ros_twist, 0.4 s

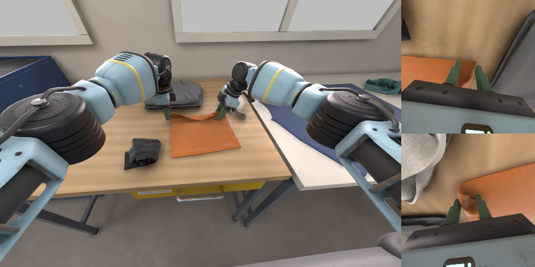R 713 -142 826, 8 36 -93, -100 1 -8, 35. L 714 87 848, 9 1 -100, 100 -1 9, 35. Base. Head -6 46. Camera 224 -8 1212, 69 -7 -72, -10 -99 0

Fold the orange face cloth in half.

right_twist: {linear: {x: 0.007, y: -0.020, z: 0.035}, angular: {x: 0.00, y: 0.02, z: -0.02}}
right_gripper: {position: 0.035}
left_twist: {linear: {x: 0.003, y: 0.018, z: 0.028}, angular: {x: 0.00, y: 0.00, z: 0.00}}
left_gripper: {position: 0.035}
cmd_vel: {linear: {x: 0.000, y: 0.000}, angular: {z: 0.000}}
head: {pan: 0.00, tilt: 0.00}
